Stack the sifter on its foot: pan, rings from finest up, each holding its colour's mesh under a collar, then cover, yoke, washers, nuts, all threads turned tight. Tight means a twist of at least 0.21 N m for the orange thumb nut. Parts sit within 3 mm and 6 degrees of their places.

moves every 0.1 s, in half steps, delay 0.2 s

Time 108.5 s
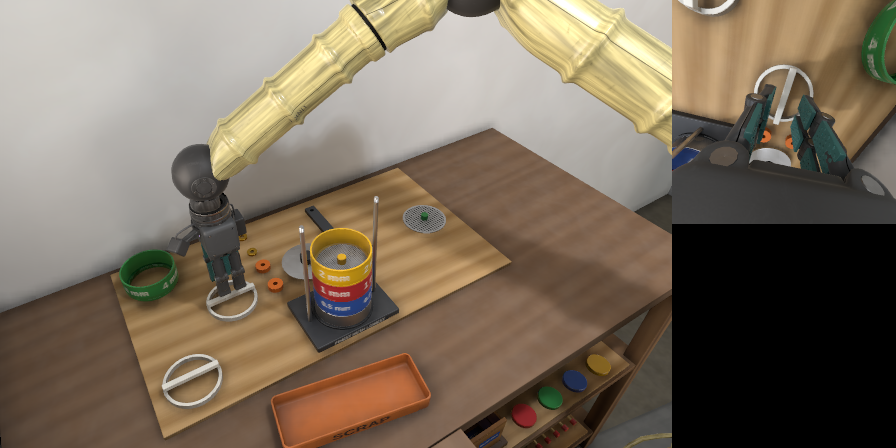C541 R447669409501600501449500586033e545547433

R501520497
R501508497
hold
hold
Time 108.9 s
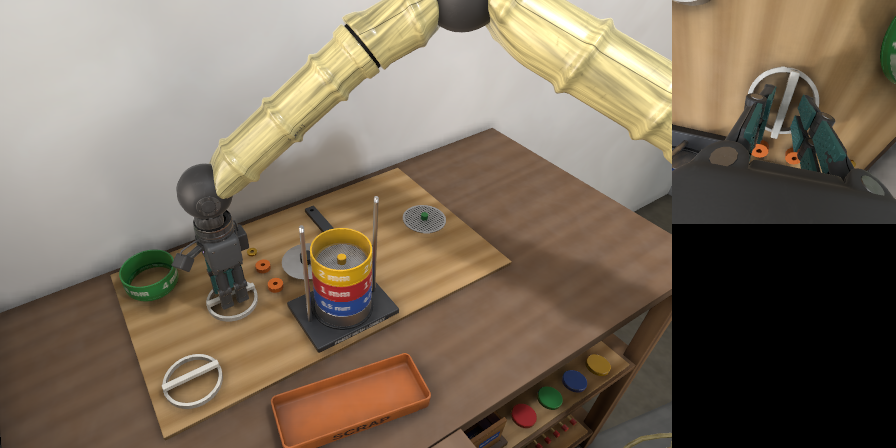C541 R447677409501600501449500586033e543552433

R502500499500500500467
hold
hold
hold
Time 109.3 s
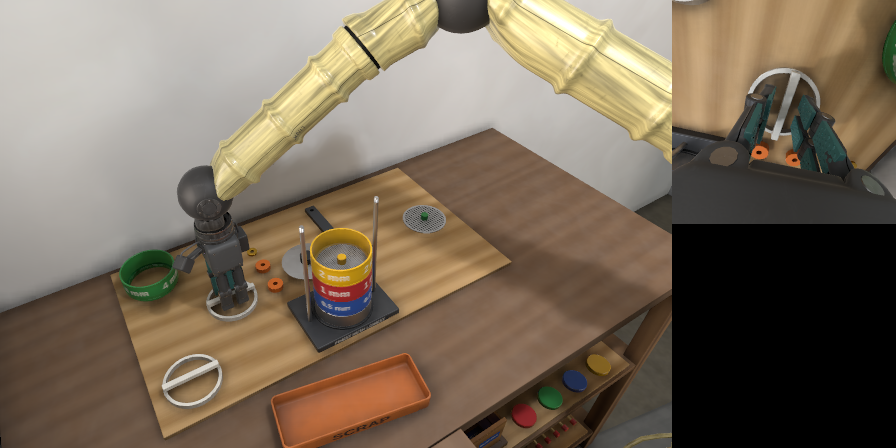C541 R447678409501600501449500586032e543552433

hold
hold
R500482500
R500452500e514472500
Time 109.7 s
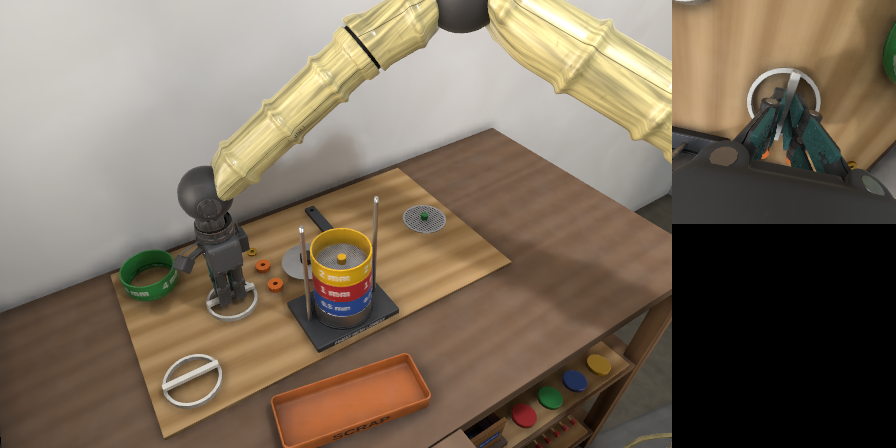C541 R447677409501600501449500586009e543552433

R500420500e522456500
R502398499e528448503
R508392497e534446504
R517394496e539444505
